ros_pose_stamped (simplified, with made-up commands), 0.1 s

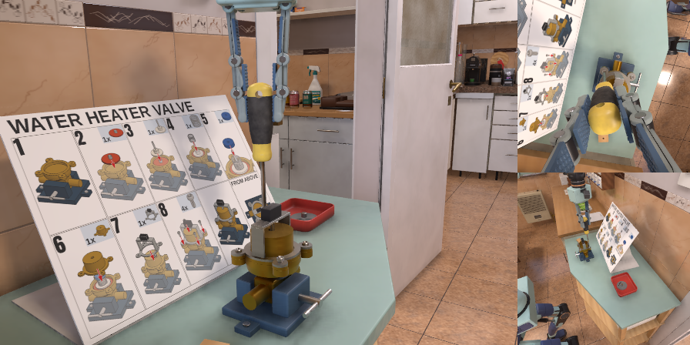R 500 192 1108, 0 0 -100, -94 -33 0, 31. Base. Camera 239 718 1157, 44 -87 -23, -90 -44 -3
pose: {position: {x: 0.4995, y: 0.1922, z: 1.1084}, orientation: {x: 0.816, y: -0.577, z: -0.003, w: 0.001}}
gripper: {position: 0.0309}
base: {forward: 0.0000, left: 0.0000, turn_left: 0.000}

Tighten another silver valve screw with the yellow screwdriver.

pose: {position: {x: 0.5073, y: 0.2001, z: 1.1183}, orientation: {x: 0.903, y: -0.429, z: -0.002, w: 0.000}}
gripper: {position: 0.0221}
base: {forward: -0.0001, left: 0.0000, turn_left: 0.000}
